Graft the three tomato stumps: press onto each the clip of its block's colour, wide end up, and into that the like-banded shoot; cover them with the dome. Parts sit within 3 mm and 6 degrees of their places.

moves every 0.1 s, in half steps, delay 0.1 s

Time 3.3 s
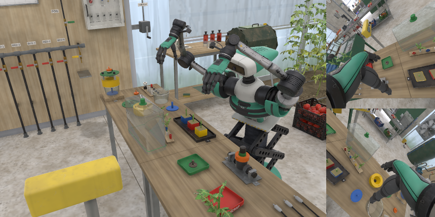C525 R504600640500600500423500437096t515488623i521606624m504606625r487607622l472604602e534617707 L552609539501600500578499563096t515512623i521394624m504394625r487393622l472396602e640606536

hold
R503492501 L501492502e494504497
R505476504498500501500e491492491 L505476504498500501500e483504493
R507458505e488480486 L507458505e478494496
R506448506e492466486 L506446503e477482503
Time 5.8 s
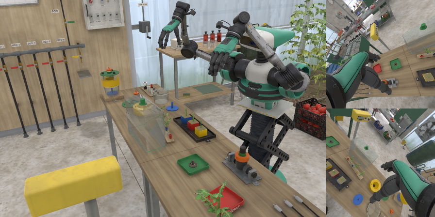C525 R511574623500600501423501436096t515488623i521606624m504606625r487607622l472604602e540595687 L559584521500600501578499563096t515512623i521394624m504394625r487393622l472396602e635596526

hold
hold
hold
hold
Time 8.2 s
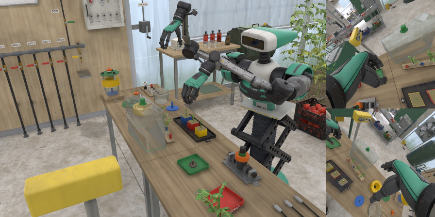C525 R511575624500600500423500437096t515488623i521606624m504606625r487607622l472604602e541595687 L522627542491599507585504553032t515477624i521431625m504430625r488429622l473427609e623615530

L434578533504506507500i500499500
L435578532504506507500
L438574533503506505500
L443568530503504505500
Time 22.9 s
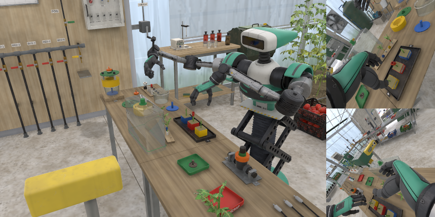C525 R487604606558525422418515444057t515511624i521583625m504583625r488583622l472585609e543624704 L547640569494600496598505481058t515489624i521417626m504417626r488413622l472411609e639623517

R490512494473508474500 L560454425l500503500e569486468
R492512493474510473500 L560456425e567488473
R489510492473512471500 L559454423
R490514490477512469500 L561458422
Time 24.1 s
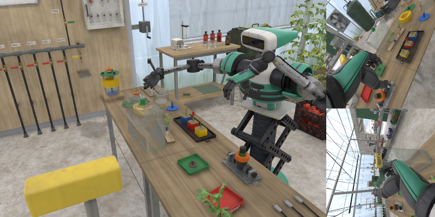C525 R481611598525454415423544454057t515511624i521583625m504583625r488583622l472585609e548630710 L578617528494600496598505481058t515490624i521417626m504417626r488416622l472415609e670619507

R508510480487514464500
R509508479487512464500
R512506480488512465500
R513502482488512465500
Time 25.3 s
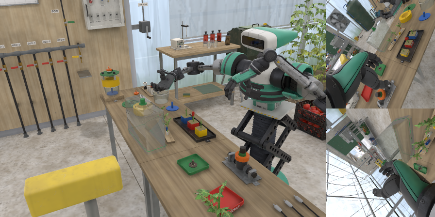C525 R486609590457441432461580454057t515511624i521583625m504583625r488583622l472585609e547634709 L578617528494600496598505481058t515490625i521417626m504417626r488416622l472415609e670619507

R512486510490512464500 Le504494500
R509486513490512464500
R508486516490514464500
R508492519492514464500
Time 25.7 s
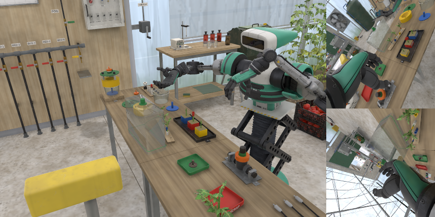C525 R487607593436450442479585451057t515511624i521583625m504583625r488583622l472585609e546633708 L578616528494600496598505481058t515490624i521417626m504417626r488416622l472415609e670618507

R508494519494512463500
R506498520494510463500
R506500520495510462500
R504506520497510461500
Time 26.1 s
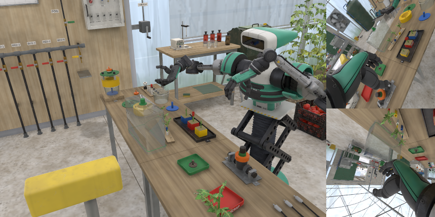C525 R488607597420468450498585448057t515511624i521583625m504583625r488583622l472585609e545631707 L578617528494600496598505481058t515490625i521417626m504417626r488416622l472415609e671618507

R504508520497508461500
R505512518497506461500
R505516518500504462500
R505518518500504462500
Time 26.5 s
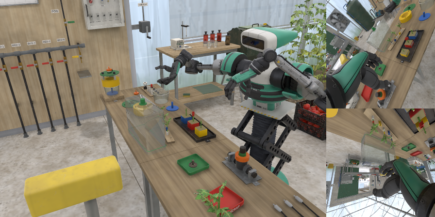C525 R489610601411492454520582446057t515511624i521583625m504583625r488583622l472585609e544631705 L578617528494600496598505481058t515490625i521417626m504417626r488416622l472415609e671618507

R506518515500502462500
R505518513500502466500
R503516510502500474500
R501508506501500486500
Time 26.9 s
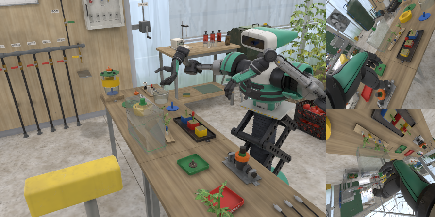C525 R490615605412515456539574446057t515511624i521583625m504583625r488583622l472585609e543630704 L578617528494600496598505481058t515490624i521417626m504417626r488416622l472415609e671618507

hold
hold
hold
R501506502501500497500
R502512504500500491500
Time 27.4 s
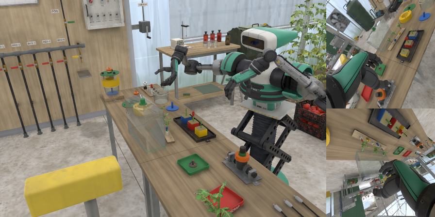C525 R490616605412519456543573446057t515511624i521583625m504583625r488583622l472585609e543630704 L578617528494600496598505481058t515490625i521417626m504417626r488416622l472415609e671618507

R501522506500500482500
R502528508500500475500
R501534511501500468500
R502536512501500463500
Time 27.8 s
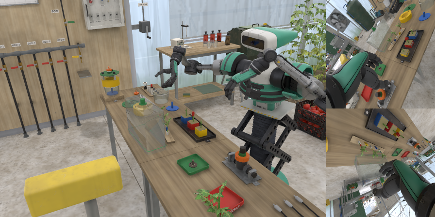C525 R491622607416531456553566447057t515511624i521583625m504583625r488583622l472585609e543631704 L578617528494600496598505481058t515490624i521417626m504417626r488416622l472415609e671618507

R501534511500500462500
R501532511499500460500
R501532511499500460500
R500532509502498461500
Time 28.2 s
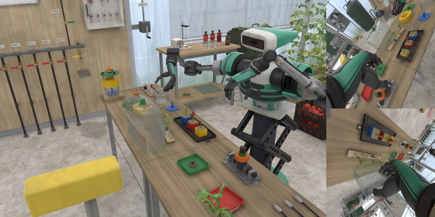C525 R491630609429554455570548446057t515511624i521583625m504583625r488583622l472585609e543633702 L578617528494600496598505481058t515490624i521417626m504417626r488416622l472415609e671618507

R498532510502498461500
R498534510501500459500
R499536512499500460500
R499536512500500462500
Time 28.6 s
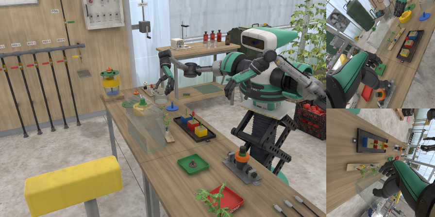C525 R492638611448572455581525447057t515511624i521583625m504583625r488583622l472585609e541635698 L578617528494600496598505481058t515490625i521417626m504417626r488416622l472415609e671618507

R499536512501500463500
R500536509502500465500
R499540507502500474500
R499544507501500486500
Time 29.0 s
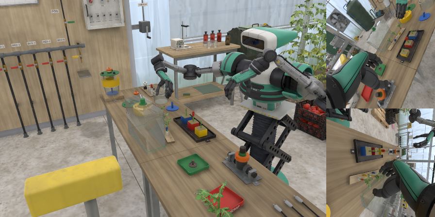C525 R493646613469584455585503448057t515511624i521583625m504583625r488583622l472585609e540638695 L578617528494600496598505481058t515490624i521417626m504417626r488416622l472415609e671618507

R502536504
R502524504
R501512502
R500504500
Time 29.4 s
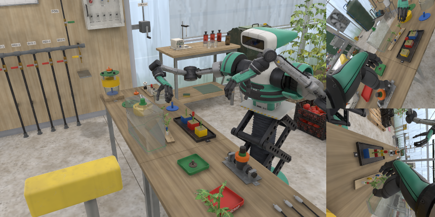C525 R493653614472585455585500448057t515511624i521583625m504583625r488583622l472585609e541640696 L578617528494600496598505481058t515490624i521417626m504417626r488416622l472415609e671618507

hold
hold
hold
R499508494
R494520485
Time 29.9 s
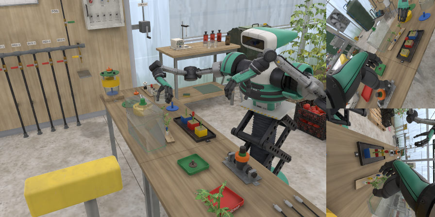C525 R493654613472585455585500448057t515511624i521583625m504583625r488583622l472585609e541640696 L578617528494600496598505481058t515490624i521417626m504417626r488416622l472415609e671618507

R485540472
R479556461
R479562461
R482556466
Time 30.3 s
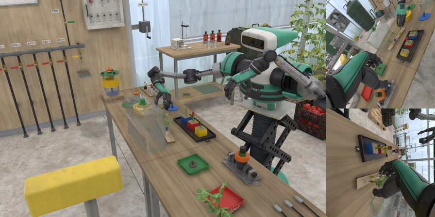C525 R489664606472585455585500448057t515511624i521583625m504583625r488583622l472585609e540644689 L578617528494600496598505481058t515490625i521417626m504417626r488416622l472415609e671618507

R488542477
R493526488498500501500
R497512495
hold
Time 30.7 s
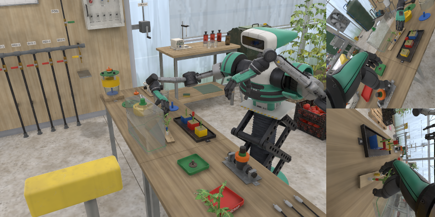C525 R487671603472585454585500448057t515511624i521583625m504583625r488583622l472585609e539647686 L578617528494600496598505481058t515490625i521417626m504417626r488416622l472415609e670618507

R500498500
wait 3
Rt505507500i500493500m500509500r500508500l502501500
Rt504515501i501495501m500510500r500510500l502502500
Ri502495501r500509500l501503500
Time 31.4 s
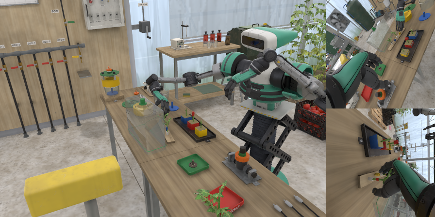C525 R487671603472585454585500448052t519517625i521578626m504590625r488590622l474587609e539647686 L578617528494600496598505481058t515490625i521417626m504417626r488416622l472415609e671618507

Rt501513500i502495501l500504499
Rt501514499i501495501l499506498
Ri500494500l499505498
Ri499493500
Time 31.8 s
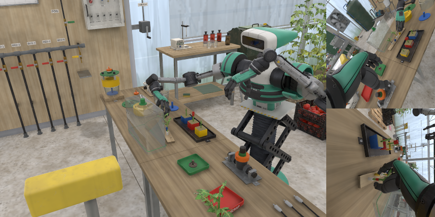C525 R487671603472585454585500448033t520534624i523573627m504593625r488594622l473591608e539647686 L578617528494600496598505481058t515490624i521417626m504417626r488416622l472415609e671618507

Ri499493499
Ri499493499
Rt500503499i499493499
Rt501505498i500493499
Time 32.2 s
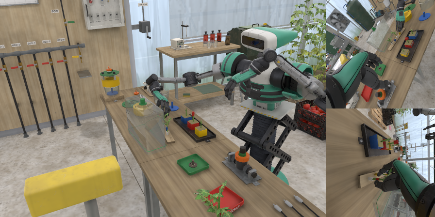C525 R487671603472585454585500448027t520536624i522563626m504593625r488594622l473592608e539647686 L578617528494600496598505481058t515490624i521417626m504417626r488416622l472415609e671618507

Ri500493499
Rt501504498i499493498
Rt501502499i499495499
Rt501503499i499495499
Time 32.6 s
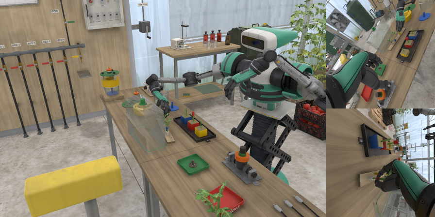C525 R487671603472585454585500448022t521538623i521558625m504593625r488594622l473592608e539647686 L578617528494600496598505481058t515490625i521417626m504417626r488416622l472415609e671618507

Ri500495498
Rt501505498i500495498
R500498500t502506498
R500490500t502507498
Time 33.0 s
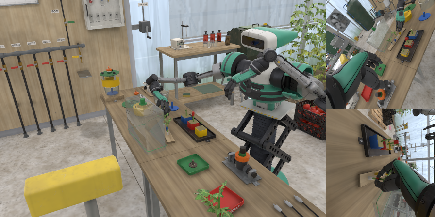C525 R487671603472585454585500448022t522538623i521558625m504593625r488594622l473592608e539647686 L578617528494600496598505481058t515490625i521417626m504417626r488416622l472415609e671618507

R500480500
R504464498e495484503
R507452496
R518442491
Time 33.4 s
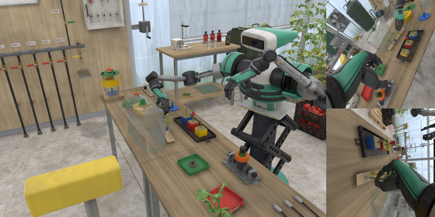C525 R487664602472585454585500448021t522539623i522558625m504593625r488594622l473592608e538644686 L578617528494600496598505481058t515490625i521417626m504417626r488416622l472415609e670619507

R532438483
R552448475500504500500
R569460468500506500500
R584472462499508498500
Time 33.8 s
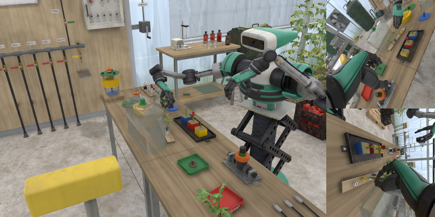C525 R497653597471585455584500446021t523539623i522558625m504593625r488594622l473592608e538643687 L578617528494600496598505481058t515490624i521417626m504417626r488416622l472415609e670619507

R591476458499510498500
R593478457500512500500e504496516
R593478457500512500500
R589480459497512499500
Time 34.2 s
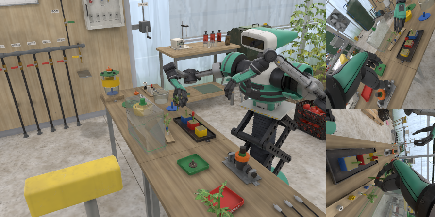C525 R517649589467585458579501439021t523539623i522558625m504593625r488594622l473593608e539642690 L578617528494600496598505481058t515490625i521417626m504417626r488416622l472415609e670619507

R582482463497510499500
R567486469499508498500
R552488475
R534492484500502500500
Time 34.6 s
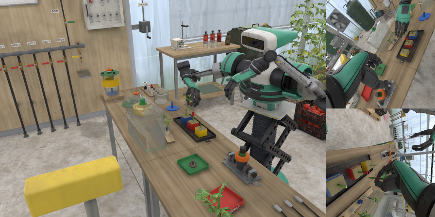C525 R531645582465585460575500434021t523539623i522558625m504593625r488594622l473593608e538643687 L578617528494600496598505481058t515490624i521417626m504417626r488416622l472415609e670619507

R520494491
R510496497
hold
R500500500
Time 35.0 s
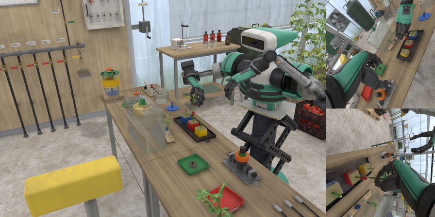C525 R534645581465585460575500434021t523539623i522558625m504593625r488594622l473593608e538643686 L578617528494600496598505481058t515490625i521417626m504417626r488416622l472415609e670619507

hold
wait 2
R499502503496500500500
R498506505494500501500
R497512506495500503500
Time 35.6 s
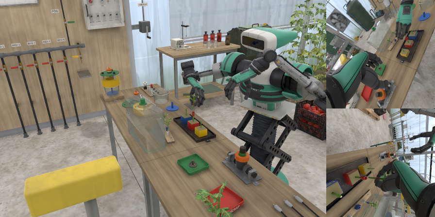C525 R534645581465584458575499434021t523539623i522559625m504593625r488594622l473593608e539643687 L578617528494600496598505481058t515490625i521417626m504417626r488416622l472415609e670619507

R497514506495500503500
R497516504
R501516502
R501516502
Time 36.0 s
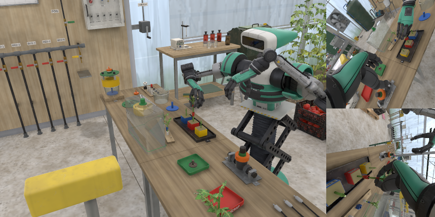C525 R533649582464582456575498434021t523539623i522559625m504593625r488594622l473593608e540644691 L578617528494600496598505481058t515490624i521417626m504417626r488416622l472415609e670619507

R500512500
R500506500
hold
hold
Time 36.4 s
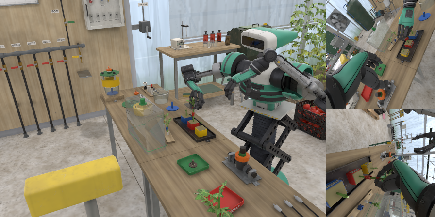C525 R533650582464582456575498434021t523539623i522559625m504593625r488594622l473593608e540645691 L578617528494600496598505481058t515490624i521417626m504417626r488416622l472415609e670619507

Rt502493500i500503500
Rt505490501i499503500
Rt507489501i499503500
Rt501489501i499503500
Rt496490500i500503500
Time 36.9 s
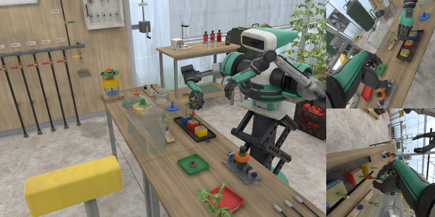C525 R533650582464582456575498434033t528529624i521562625m504593625r488594622l473593608e540645691 L578617528494600496598505481058t515490624i521417626m504417626r488416622l472415609e670619507

Rt494490501i500503500
Rt495490500i500503499
Ri500504500
Rt498496500i500505500
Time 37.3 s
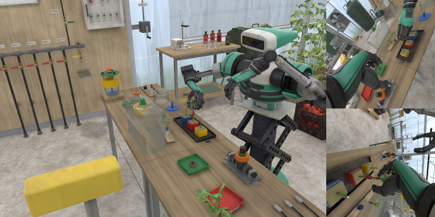C525 R533650582464582456575498434047t522517624i521565625m504593625r488594622l473593608e540645691 L578617528494600496598505481058t515490625i521417626m504417626r488416622l472415609e670619507

Ri500506501
Ri500506500
Ri500505500
Rt494497500i500511500m500490500r500489500l500493501
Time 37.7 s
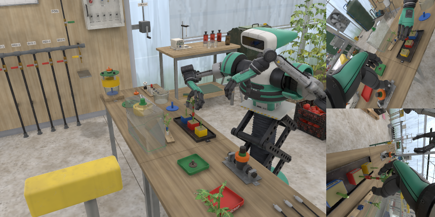C525 R533650582464582456575498434054t521514624i521573625m504593625r488594622l473593608e540645691 L578617528494600496598505481058t515490624i521417626m504417626r488416622l472415609e670619507

hold
R503498501t496497500
R505492504l499500499
R507482510l499502499
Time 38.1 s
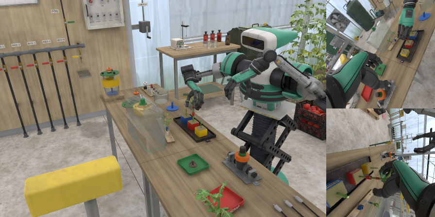C525 R534650582464582456575498434057t515511624i521583625m504584625r488583622l474583611e540645691 L578617528494600496598505481058t515490624i521417626m504417626r488416622l472415609e670619507

R515464519l499503498
R523450526502502499500l499504498
R525440530506504494500l499504498
R524438528513508486500l499504498
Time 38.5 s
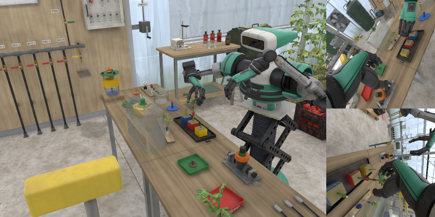C525 R537642586464583457574498433057t515511625i521583625m504583625r488583622l474582611e540641693 L578617528494600496598505481058t515490624i521417626m504417626r488416622l472415609e670619507

R517450511517508484500l499503498
R510470493517510482500l499503498
R502484470521512480500l499503498
R497492452523512479500l499504498
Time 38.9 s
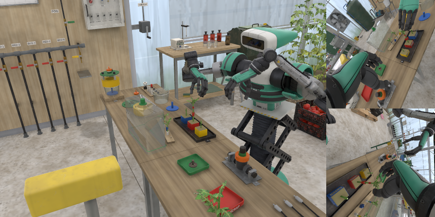C525 R541634588472591470570497428057t515511625i521583625m504583625r488583622l474582611e536637682 L578617528494600496598505481058t515490624i521417626m504417626r488416622l472415609e670619507

R496496446521512480500l499504498
R495498448517510482500l499504498
R496500459514508488500
R500506470510506493500e498488467
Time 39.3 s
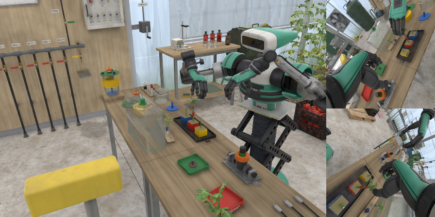C525 R540633577484598486564499423057t515511624i521583625m504583625r488583622l473582611e533635666 L578617528494600496598505481058t515490625i521417626m504417626r488416622l472415609e670619507

R500516484504502495500
R499524494
R499526498
R500522500
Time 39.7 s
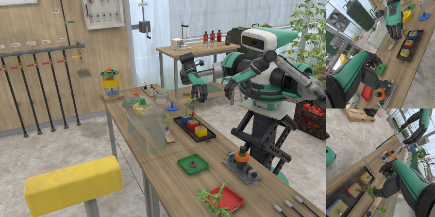C525 R540637574487599490562500422057t515511624i521583625m504583625r488583622l473582611e534636665 L578617528494600496598505481058t515490625i521417626m504417626r488416622l472415609e670619507

R500518500
R501518502
R500522500
R498524501t504499500
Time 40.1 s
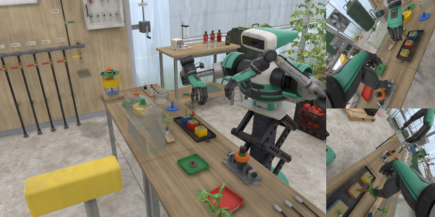C525 R540639574486598489562500422057t511511624i521583625m504583625r488583622l473582611e534636666 L579616528494600496598505481058t515490624i521417626m504417626r488416622l472415609e670618507

R497524499
Rt507500501
Rt508501502l499503498
Rt509501502l499503498
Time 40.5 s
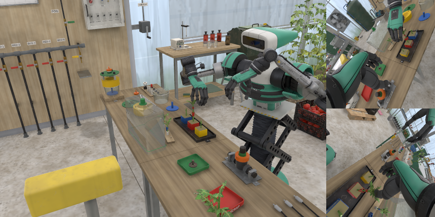C525 R541640574485598490562501422058t510510623i521583625m504583625r488583622l473582611e534637666 L579617528494600496598505481058t515490625i521417626m504417626r488416622l472415609e670619507

R496518500t507501501i500497500m500497500r500497500l499506498 L497500499
R496510500t505500501i500495500m500495500r500495500l499501498
R496498500m500495500l499498498
R494478501t504507500m500500499r500496500l499495499
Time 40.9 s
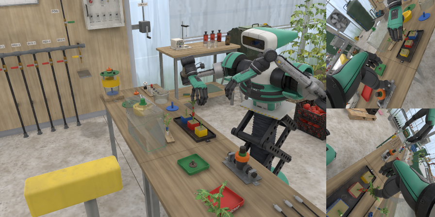C525 R540639574485598490562501422052t512511624i521579625m504579625r488579622l473582610e534636666 L579617528494600496598505481058t515490624i521417626m504417626r488416622l472415609e671619507

R493464504498502496500m500502500
R489468506496508497500t501509499i500497500m500499500r500500499l500501500
R484488508498514496500t501508499i500496499m500496500r500501500l500501500
R473506512497522495500t500500501i500499500m500500501
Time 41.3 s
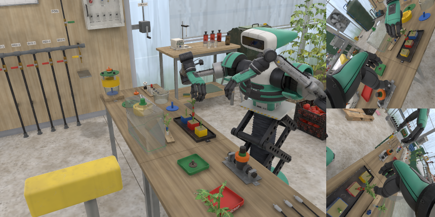C525 R538634575487599490558499419040t515521623i521575625m504578625r488578621l472580610e533634666 L579617528494600496598505481058t515490624i521417626m504417626r488416622l472415609e670619507

R463514515496530493500t500495501i500502500m500500501
R459516517496536493500
R460518519496538493500
R462516518496540493500
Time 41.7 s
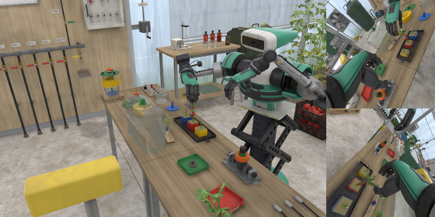C525 R530638579490599490536494407046t515517624i521577625m504578626r488578622l472580610e534636674 L578617528494600496598505481058t515490624i521417626m504417626r488416622l472415609e670619507

R464516517498540492500
R465516514497538490500e506498537
R466516513495538491500
R467514515496538493500
